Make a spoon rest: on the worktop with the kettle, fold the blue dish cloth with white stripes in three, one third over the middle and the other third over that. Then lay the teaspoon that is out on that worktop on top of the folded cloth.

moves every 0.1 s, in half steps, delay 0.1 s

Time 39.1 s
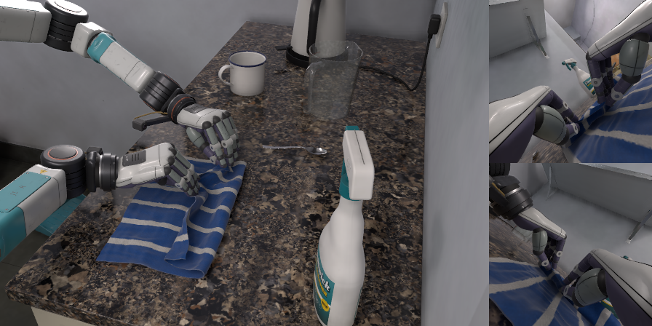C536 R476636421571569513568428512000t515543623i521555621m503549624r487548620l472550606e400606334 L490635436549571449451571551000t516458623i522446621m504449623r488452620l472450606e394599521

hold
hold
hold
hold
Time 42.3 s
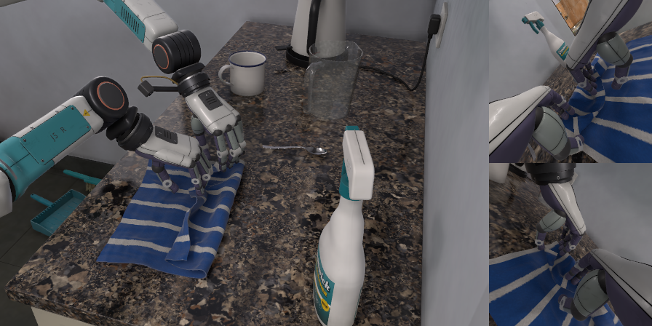C536 R474636419507600501598493517028t515526622i521569623m504569623r488570620l472572608e409586340 L486636440505600495431507572040t515480622i521425623m504425623r487425619l472423607e411562512

R479506488497500520500 L468504516516500515500
R472506485497500514500e497496486 L460504521510500508500
R465502485e495494474 L456502526e473506532
R464496482 L457496522e466512538
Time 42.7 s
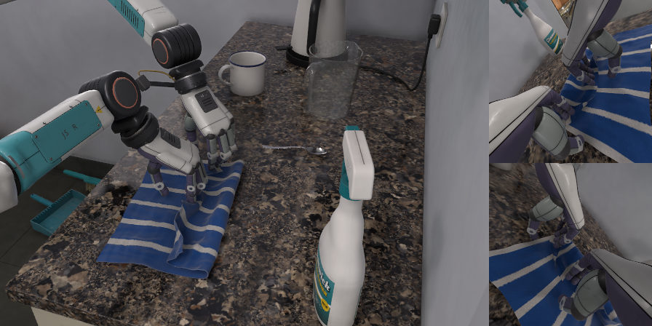C536 R469638417490600498598510517028t515526622i521569623m504569623r488570620l472572608e409585341 L479638444493599507431490571040t515480622i521425623m504425623r487425619l472423607e411560512

R467490481 L459490517
R474478479501502498500 L466484511500502500500
R484466479501504498500 L473486503498504499500
R498456471501508496500 L475488497494506498500
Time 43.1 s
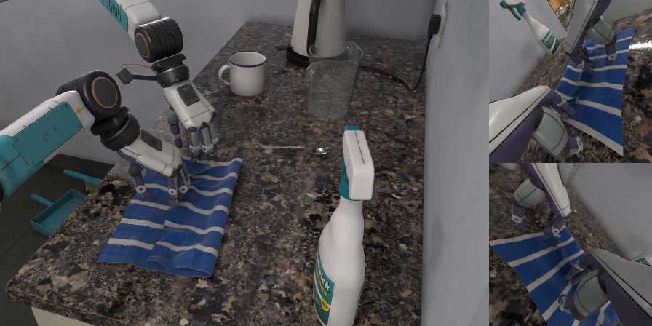C536 R462634412491600498598509516028t515526622i521569623m504569623r488570620l472572608e407583332 L470635448493599508431490572040t515480622i521425623m504425623r487425619l472423607e404561520

R509450459500512494500 L472486496493508495500
R521458446501514492500 L468484494494508493500
R537480437501514492500 L466482493494508493500
R545498438500512494500e489492472 L469484492493508495500
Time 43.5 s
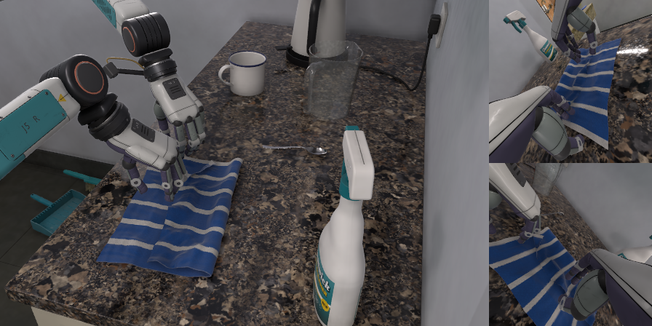C536 R464626404495600499600505508028t515526622i521569623m504569623r488570620l472572608e406579327 L465633447497600504435495576040t515480622i521425623m504425623r487425619l472423607e400562523

R542504447500508496500 L474488494493508495500
R533502457500506496500 L478490496495506496500
R525502469501506496500 L482492497496504499500
R514500480 L485492499496504499500
